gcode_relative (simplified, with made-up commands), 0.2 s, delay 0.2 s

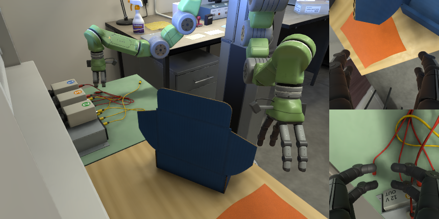R 548 -344 61, 7 0 -100, 39 92 2, 23, tips 18 -20 131, 18 19 130, -18 20 131, -18 -19 131. L 351 518 175, 22 26 -94, -48 -81 -34, 126, tips 18 74 147, 18 -74 147, -18 -74 147, -18 74 147. Base. Camera 838 743 619, -44 -71 -55, -84 54 -2

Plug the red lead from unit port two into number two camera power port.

T1 G91 G1 X-0.7 Y-3.0 Z-10.7 A0.1 B0.3 C-0.3 S23.2
